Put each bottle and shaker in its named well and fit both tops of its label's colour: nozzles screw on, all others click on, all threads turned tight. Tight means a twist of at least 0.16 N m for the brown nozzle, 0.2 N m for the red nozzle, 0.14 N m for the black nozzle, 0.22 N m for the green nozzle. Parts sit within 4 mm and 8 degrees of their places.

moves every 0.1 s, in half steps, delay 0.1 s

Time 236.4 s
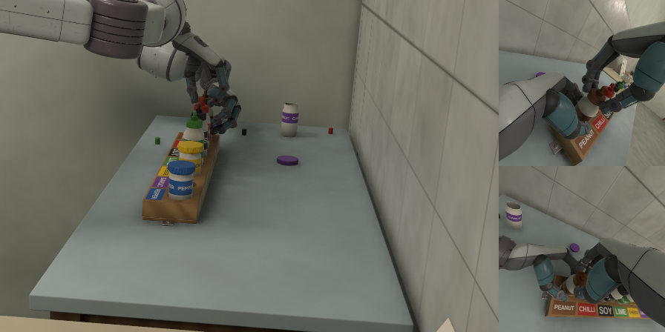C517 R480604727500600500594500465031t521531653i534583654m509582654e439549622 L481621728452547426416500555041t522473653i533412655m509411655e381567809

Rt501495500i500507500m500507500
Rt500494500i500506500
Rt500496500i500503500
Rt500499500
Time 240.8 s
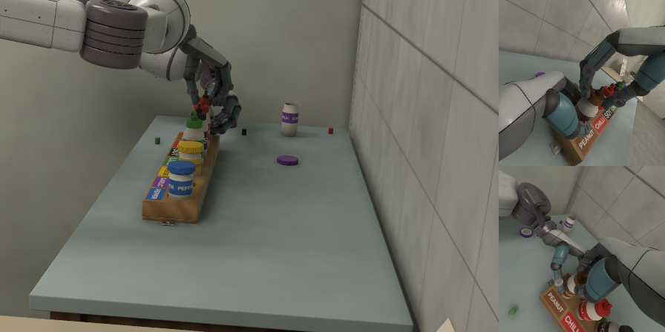C517 R481604728499600501596501527026t521535653i533582654m509582653e441550602 L481621728452547426416500555042t521473653i533412655m509410655e381567809

R500500500497590499500t501511498i499495499m500495499
R500500500496570500500t501500500i500501500m499500500
R499500498496544500500t501500500m500501500e491500552
Rt501500500
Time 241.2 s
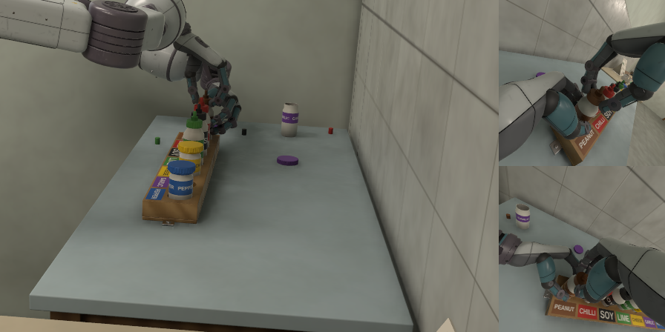C517 R481604728499600502595501469029t521533653i533582654m508582654e439553619 L481621728452547426416500555042t521473653i533412655m509410655e381567809

Ri500501500m500501500
Rt500500499i500502500m500502500
Rt500495499i500506500m500505500
Rt501494499m500505500
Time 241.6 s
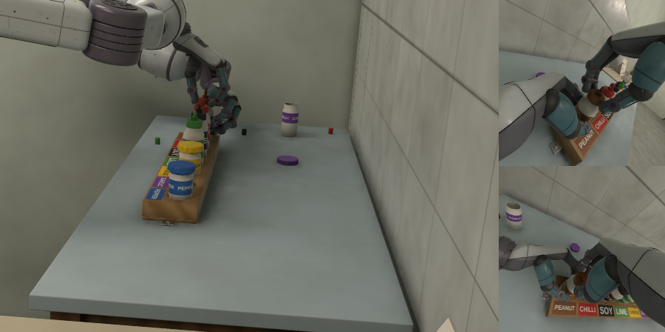C517 R481604727499600501594501465032t521532653i534584654m509584654e438552622 L481621728452548426416500554042t521473653i533412655m509410655e381567809

Rt501494500m500504501 Lt500478494
R500500500500498500500t501498501
R500498500500480500500t500500501
R500498500500458500500
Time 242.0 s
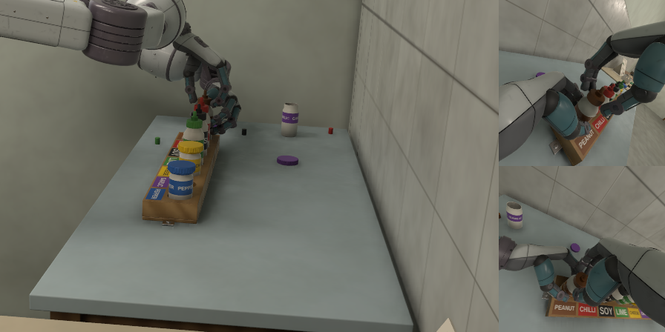C517 R481604727499600500595501467043t522526653i534589654m509589654e438552622 L481621728452548426416500554042t521473653i533412655m509410655e381567809

R502498499500430500500e512486428 Lt501476495
R502498499501410502500
R501496497503400501500e508492403
R499498498503398501500
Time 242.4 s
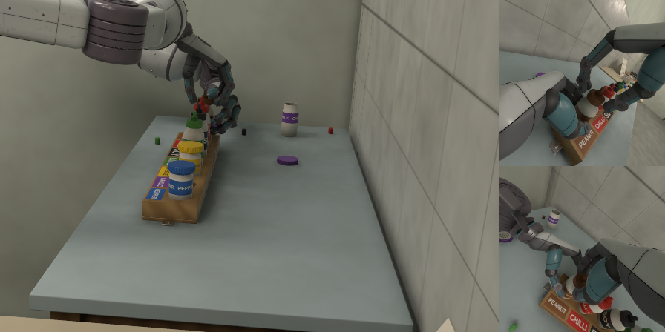C517 R481604728499600499598501521042t522527653i534589654m509589654e441550610 L481621728452548426416500554042t521473653i533412655m509410655e381567809

R499498498503400501500e504480426
R500500500504404503500e507434449 Lt501478494
R502498499504416503500e507410469
R503496501504430503500e502448487
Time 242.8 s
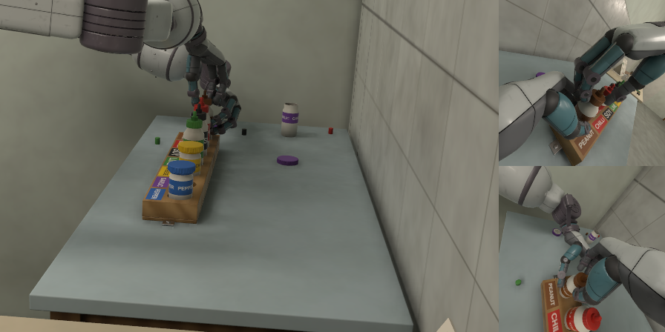C517 R480604727500600498560501580042t521527653i534589654m509589654e443543595 L481621728452548426416500554042t520473653i533412655m509410655e381567809

R502500499504436503500
R502502499502436504500
R502502499501436502500 Lt501476495m500513496
R500502500501434502500e496548531
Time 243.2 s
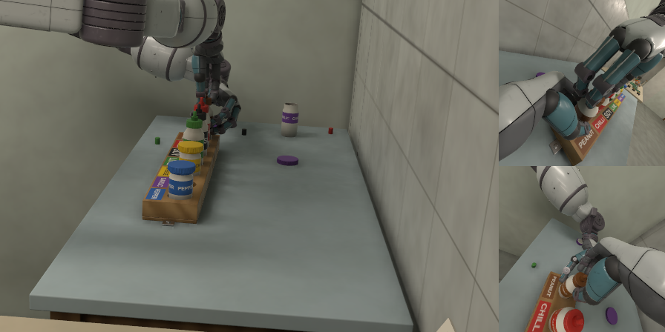C517 R481603727500600499516501599042t521527653i534589654m509589654e443540595 L481621728452548426416500554042t520473653i533412655m509410655e381567809

R500502500501430502500
R499502503501424502500
R499504503501424502500t500503500i500499500m500498500e493522582
R499504503498432501500t500506500i500496500m500495500 Lt501477494m500512496
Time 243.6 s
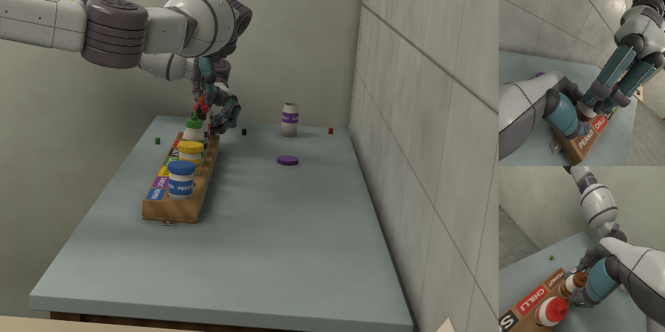C517 R481604727501600500464500593042t521527653i534589654m509589654e441550604 L481621728452548426416500554042t520473653i533412655m509410655e381567809

R498502501498446501500t500509500i500492500m500492500
R497502499498468501500t500510500i500490500m500490500 Lt501478495
Rt500499500i500494500m500495500
Rt500504499i500499500m500498499
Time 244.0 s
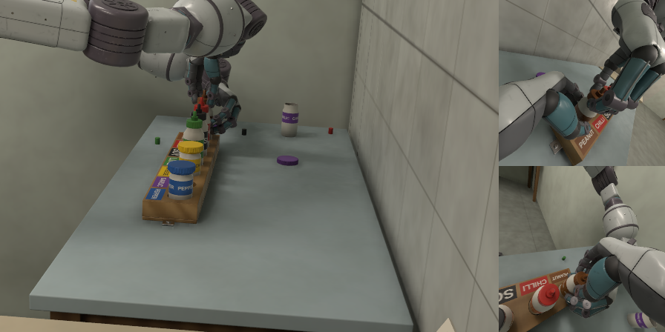C517 R480604727500600500436500577029t522533654i534582655m509582655e440551617 L481621728452548426416500554042t520473653i533412655m509410655e381567809

R502500499498504501500t501515495i499496498m500495497
R501500502498522501500t502526492i498492497m500491495
R501500502499542498500t502527491i498489496m500488495e510492445
R499500498499562498500t502526492i498488497m499487495e513476421
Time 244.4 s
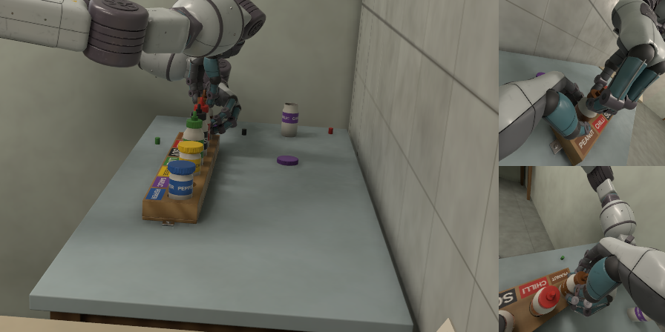C517 R481604728500600499445501583027t522535653i533582654m509582654e440551616 L481621729452547426416500554042t520473653i533412655m510410655e381567809

R499500498500574500500
R499500498503576501500e508460424
R500500500502572499500
R500500500502568499500e502458456
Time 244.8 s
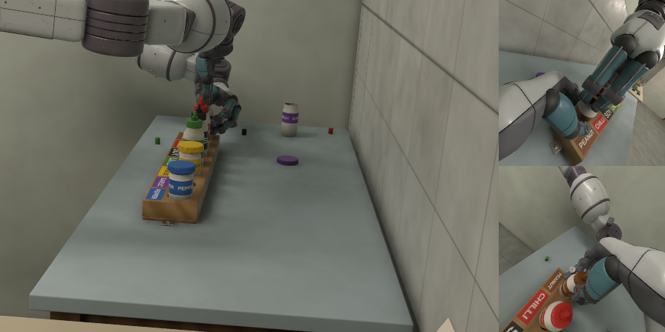C517 R481604727500600498493502600026t522535653i533582654m508581654e442545601 L481621728452548426416500554041t520473653i533412655m509410655e381567809

R498500501502566499500e499494467
R500500500502566499500e497530477
R500502500502568499500e494558489
R503500501499572498500e494558505
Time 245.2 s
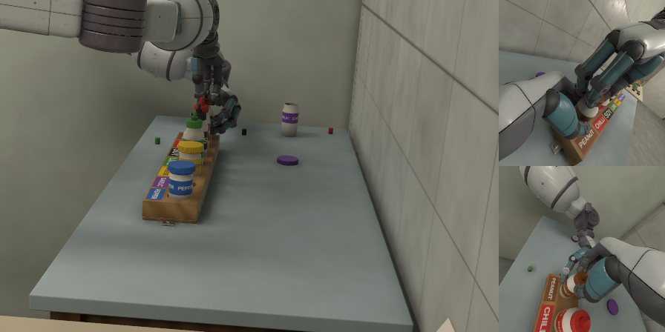C517 R480604727499600499535501594026t522535653i533582654m508581654e442542594 L481621729452547426416500554041t520473653i533412655m509410655e381567809

R501500502499576498500
R501500502499580498500
R501500502499588498500
R501500502497598499500e499496575
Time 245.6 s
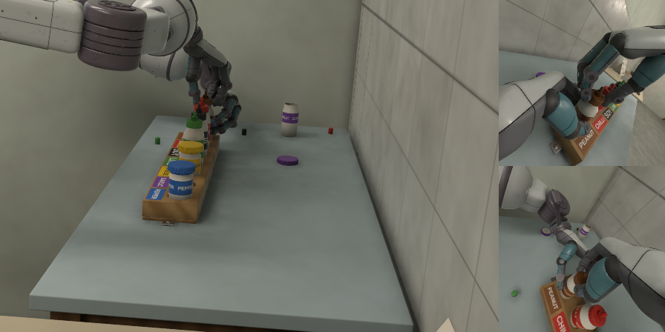C517 R481604727499600500584501555026t522535653i533582654m508581654e442550597 L481621728452548426416500554041t521473653i533412655m509410655e381567809

R503500501497602499500 Lt502478495
R503500501497600499500t501521494i499490497m500490497e491500599
R500502500496584500500t500508498i500496499m500496499
R500500500495562498500t501500500i500501500m500501500 Lt501477495i499512497m499513496
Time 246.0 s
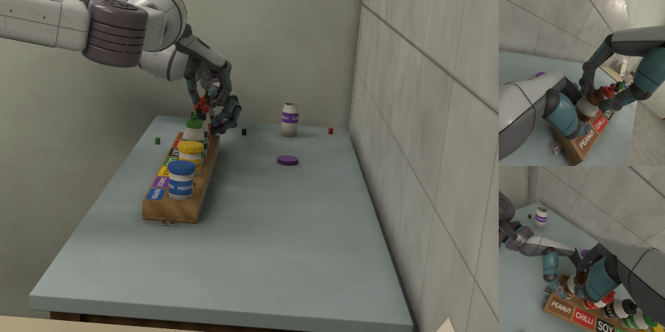C517 R481604728499600502599502486026t522535653i533582654m508581654e440551613 L481621729452547426416500555041t521473653i533412655m509410655e381567809

R499500498496534500500t501500500
R499500498497514499500t501501500i500502500m500501500
Rt501501499i500502500m500501500
R500500500498500501500t501499499i500503500m500503500
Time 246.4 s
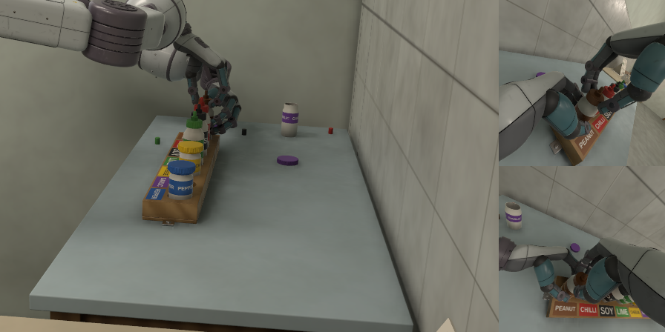C517 R481605727500600501594501465031t521531653i534583654m508582654e438553622 L481621728452547426416500554041t521473653i533412654m509410655e381567809

Rt501495499i500506500m500506500
Rt501495500
Rt500496500i500503500m501504500
R500500500500488500500
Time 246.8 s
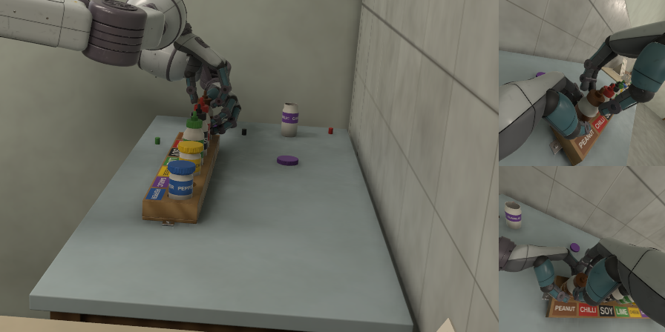C517 R481605728499600500594501465041t522527653i534589654m508588654e438552623 L481621728452547426416500554042t521473653i533412654m509410655e381567809

R500498500500468500500t499500500e509488466
R502498499500444500500
R502498499500420500500e513486417
R501498497501404502500
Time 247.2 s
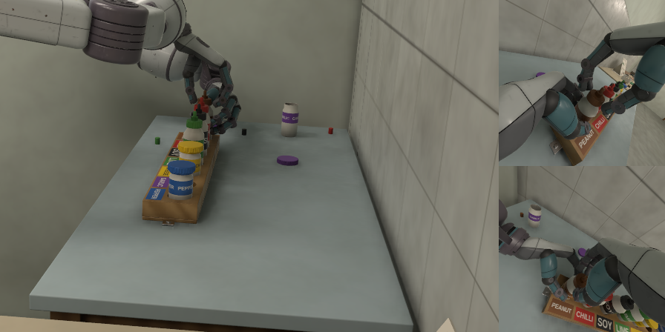C517 R481604728499600499600500494042t521526653i534589654m509589654e440551617 L481621728452548426416500554042t521473653i533412654m509410655e381567809

R499496498503398501500e506496407
R499496498504402503500
R502496499504410503500e503484440
R502500499504416503500e503478458
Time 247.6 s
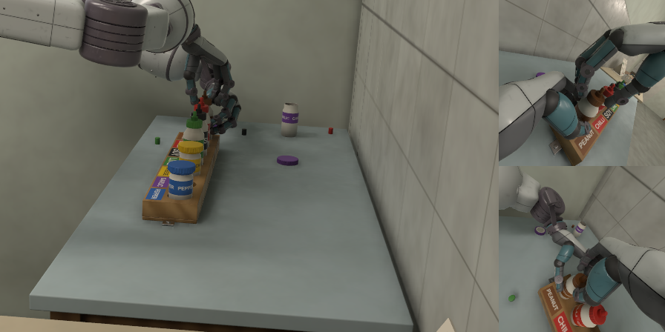C517 R481604728499600498579502561042t521526653i534589654m509589654e442549600 L481621728452548426416500554042t521473653i533412654m509411655e381567809

R502498499503424501500e504460473
R500500500503432501500e503464489
R502500499503434501500
R502502499504434503500
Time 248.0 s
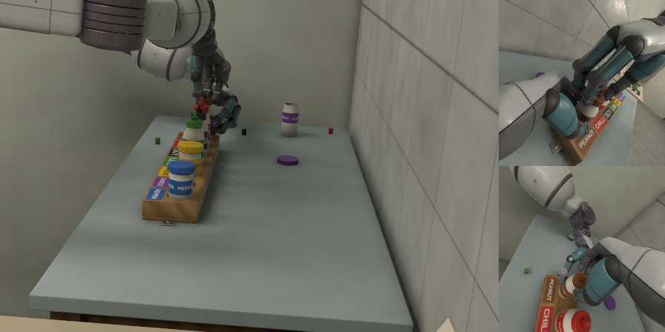C517 R481604728501600498536501593042t521526653i534589654m509589654e443542594 L481621728452548426416500554042t521473653i533412654m509411655e381567809

R502502499502434504500
R501502502501432502500e495536543
R499502503501426502500
R499502503498422501500
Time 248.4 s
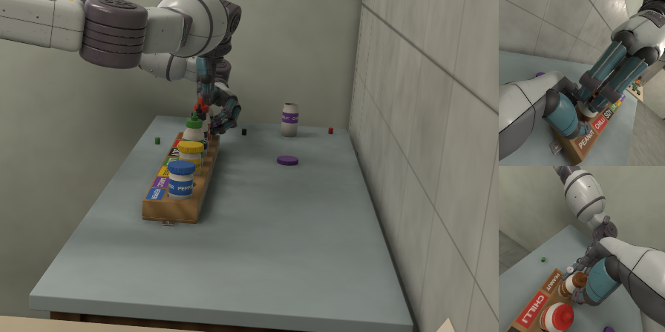C517 R481604728501600499487501599042t521526653i534589654m509589654e442549599 L481621728452548426416500554042t521473653i533412654m509411655e381567809

R498504501499426503500t500503500i500498500m500498500e494502584
R498502501499436503500t500506500i500494500m500494500e495478577
R500500500498454501500t500509500i500491500m500491500
R500500500497478499500t500510500i500489500m500490500
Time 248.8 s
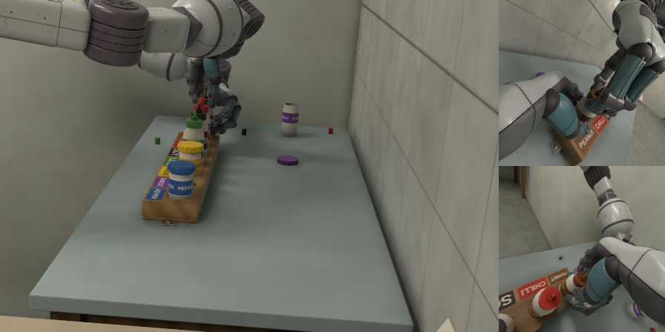C517 R481605728500600500441500581035t521530653i534585654m509585654e440551614 L481621728452548426416500554042t521473653i533412654m509411655e381567809

R500500500498494501500t501503500i500499500m500499500
Rt501512497i499496498m500498498
R500502500500508500500t502522493i498491496m499494496
R500500500499528498500t502524492i498489496m499491496e506494461
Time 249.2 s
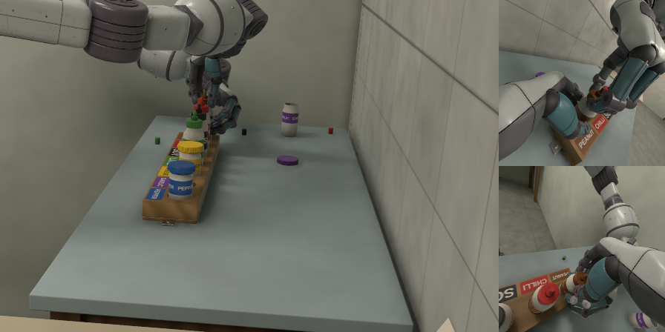C517 R481605728500600500437500577028t522534653i534583654m509582654e440550619 L481621728452548426416500554042t521473653i533412654m509411655e381567809

R500500500500548500500t503524492i498486496m499488496
R499500498500566500500t503523493
R499500498500578500500
R500500500502576499500
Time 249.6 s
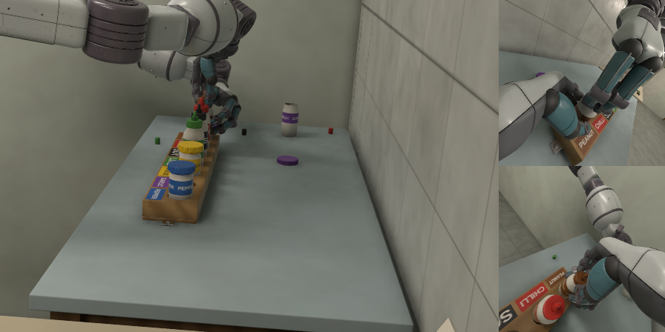C517 R481605728500600498471502596026t521535652i533583654m508580653e441549608 L481621728452548426416500554041t521473653i533412654m509411655e381567809

R501500502502570499500
R500500500502568499500
R500500500502566499500e500486470
R498500501502566499500e497528481
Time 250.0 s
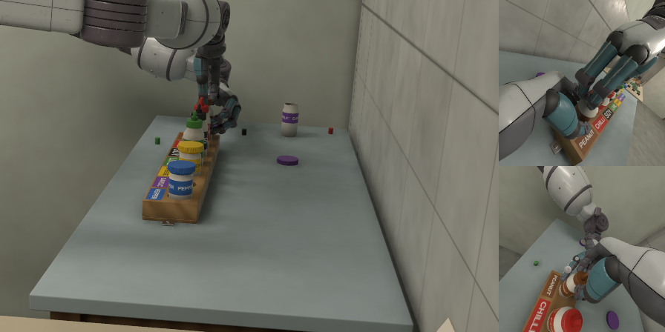C517 R481605728500600498522502598026t521535652i533583654m508580653e443541596 L481621729452547426416500554041t521473653i533412654m509411655e381567809

R501500502502568499500e495554494
R503500501502574499500
R501500502500580500500
R501500502499586498500
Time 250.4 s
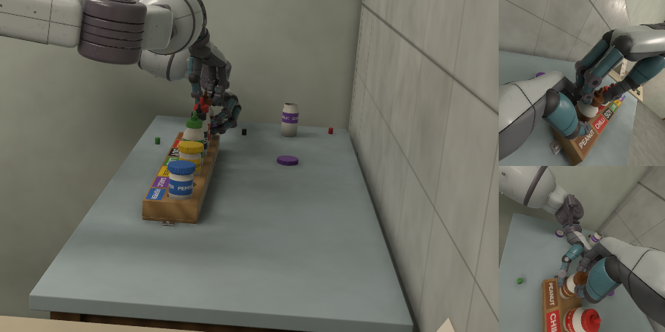C517 R481605727499600500568501574026t520535652i533583654m508580653e442547594 L481621729452548426416500554041t521473653i533412654m509411655e381567809

R501500502499592498500
R503500501497596499500t506525493m500490497e498502573
R503500501497594499500
R503500501497578499500
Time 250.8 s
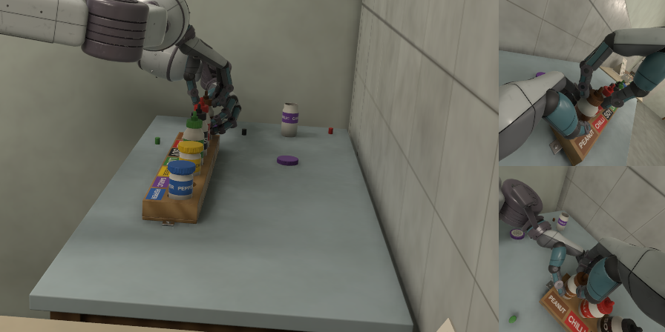C517 R481605728498600501599501517026t516534652i534580654m509581654e442548605 L481621728452547427416500555041t520472653i533412654m509410655e381567809

R500500500497556499500e493500560
R499500498496532500500t511525492i498490497m499488495
Rt513525493
Lt504480495
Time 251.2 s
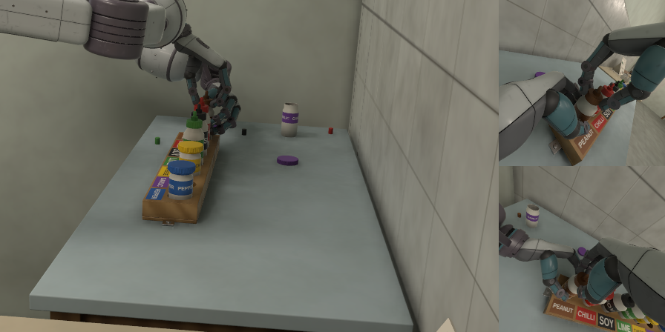C517 R481605728499600501599501483025t514535652i534580654m509582654e440549617 L481621728451547427417500555040t519471653i534412654m509410655e381567809

R501498497t515525493
Rt511519495i499492498m500490497 Lt503485497i499509498m499510497
Rt504506499i499497499m500497499 Lt501495499i500503499m500504499
Rt499500500i499500500m500501500 Lt500501500i500499500m500499500
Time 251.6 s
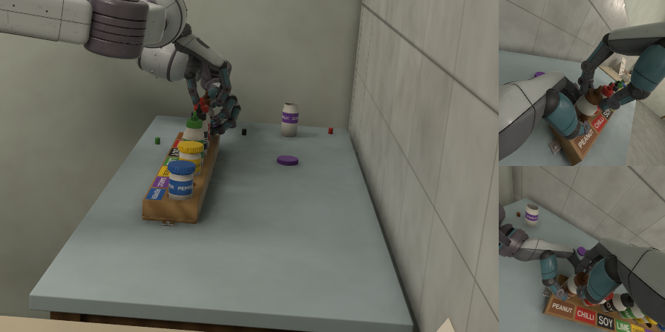C517 R481605728499600500599501483026t515535652i534580654m509582654e440548617 L481621728451548427417500556040t519471652i534412654m509409655e381568809

Rt499499500i499501500
Ri500501500m500501500 Lt500501500
Rt501500500i500501500m500501500 Lt500501500i499500500m500499500
Rt501498500i500503500m500503500 Lt500503500i500498500m500497500
Rt503492500i500508500m500507500 Lt500507500i500493500m500494499
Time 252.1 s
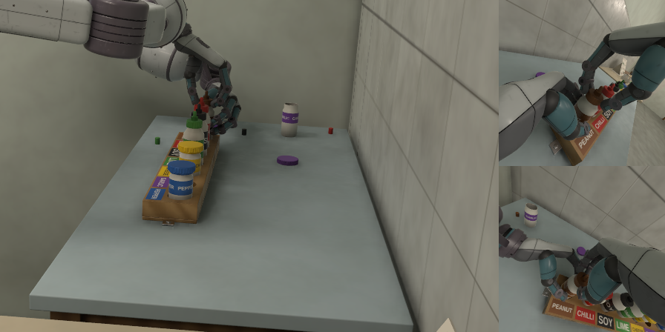C517 R481605728499600500598501482030t513533652i534582654m509584654e440548618 L481621728452548426416500555045t519473653i534410655m509408656e381567809

Rt506491500i500511500m500507500 Lt501507501i500492500m500496499
Rt506494500i500507500 Lt502505501i500496500m500498499
Ri500502500
Rt502500500 Lm500501500
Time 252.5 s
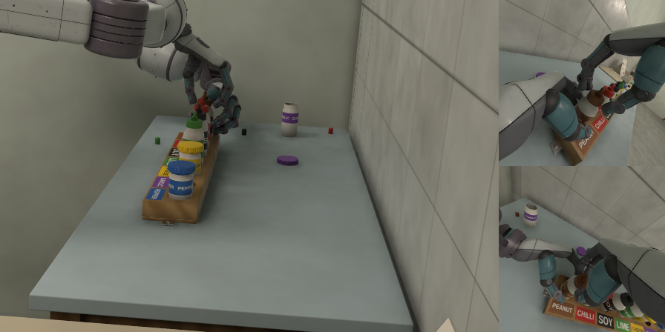C517 R481605728499600500598501482046t519525652i534592654m509591654e440548618 L481621728452548426416500554058t520480653i534403655m509403655e381567809

Rt501500501 Li500501500
Rt501500501
hold
hold
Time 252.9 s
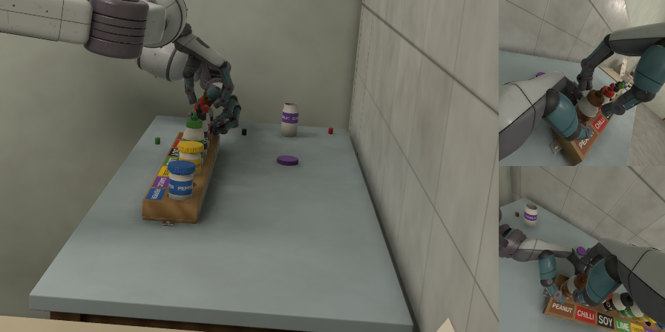C517 R481605728499600500598501482046t521524653i534591654m509591654e440548618 L481621728452548426416500554057t521481654i534404655m509404655e381567809

hold
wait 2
R500480500 L503498505t500502500i500498500m500497500
R501460497 L507494510t500504500i500496500m500496500
R504450482 L511488517
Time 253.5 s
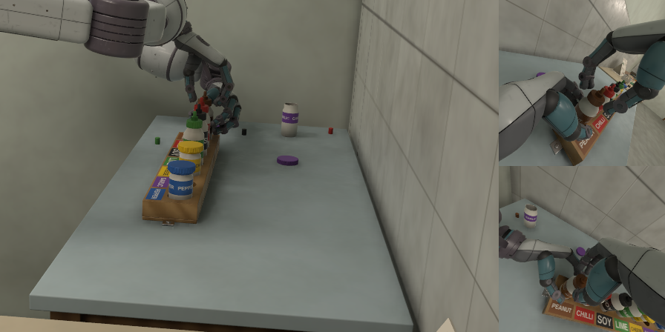C517 R481602728499600500598501482046t521524653i534591654m509591654e440548618 L481621729452547426416500554058t521481654i534403655m509403655e381567809

R509454461500500500500 L514484522
R519454433e510466436 L522480529
R525456415e510438416 L524474533t500497500i500502500m500502500
R528456402500500500500e507438406 L521462527506496495500t501497500i500501500m500501500
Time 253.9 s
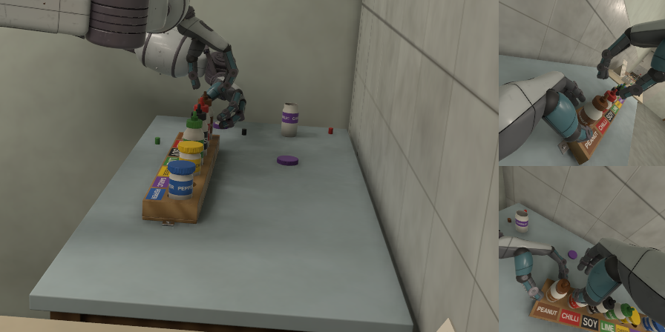C517 R484592718500600500598500482046t521524653i534591654m509591654e442542610 L485617735452547426416500554064t521484654i534400655m509400655e382567809

R529456399e501458402 L519452519515492490500t501491499i500504500m500504499
R527456400e497474407 L526450525524488485500t500498500i500502500m500502500
R527456400e492478412 L539458536527486483500t500495500i500503500m500503500
R528460402e489480413 L549474547528486485500t500503500i500501500m500500501
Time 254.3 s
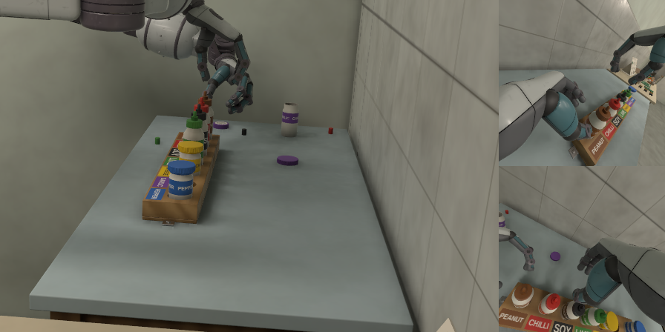C517 R490582697500600500598500482046t521524653i534591654m509591654e443532590 L491608741461560430413500549055t522479653i534403655m509403654e381558811

R531458403e485478415 L558484551528486485500t500502500
R530460401e481480413 L563492555529486487500m500499500
R528456402e479480416 L565494556531486486500
R528456402500500500500e476482420 L563498555531486486500
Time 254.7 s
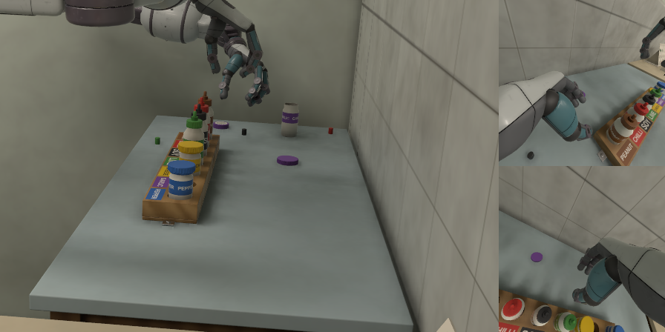C517 R497574676500600500598500482046t521524653i534591654m509591654e440528571 L503606753474577441408499539057t521480653i534404655m509403655e382552812

R528456402e474480424 L563496555532486488500
R529458399e471480427 L565498556533486490500
R528458402e470482430 L566500553533486490500
R528460402e469486433 L566500553533486490500
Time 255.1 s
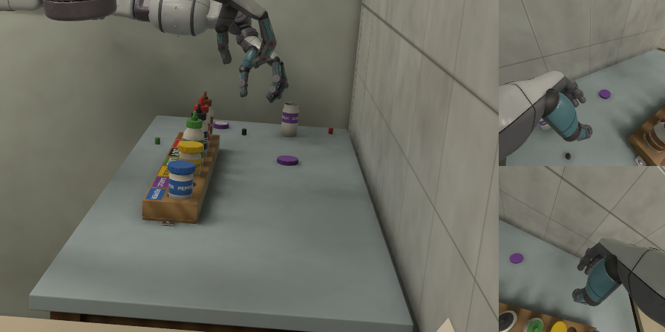C517 R503564655500600500598500482046t521524653i534591654m509591654e435524554 L517605766486590458404499529057t521480653i534404655m509403655e387554810

R527462405e468486438 L564502554533486490500
R526462412 L566498553534486491500
R521472424 L565500552534484491500
R514498445 L559510548533486494500
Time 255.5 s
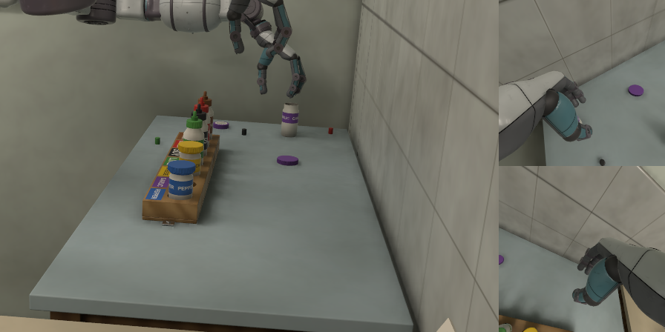C517 R509556635500600501598500482046t521524653i534591654m509591654e429521541 L531605779495598479402499519057t521480653i534404655m509403655e395557806

R510508468499500498500 L554510542531488495500
R506510486 L537518528525490496500
L519524515519494497500
L506516503
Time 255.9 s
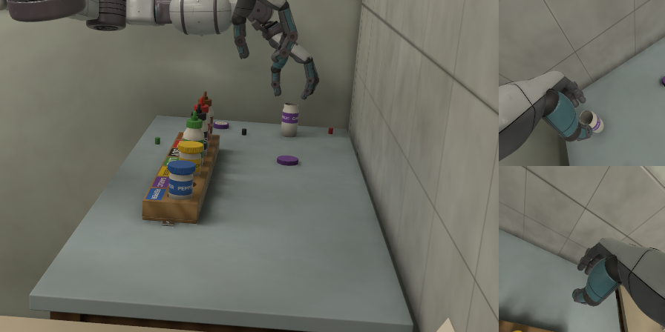C517 R511557629500600500598500482046t521524653i534591654m509591654e426522535 L540607787498600496401498510057t521480653i534404655m509403655e403560801

hold
hold
hold
hold
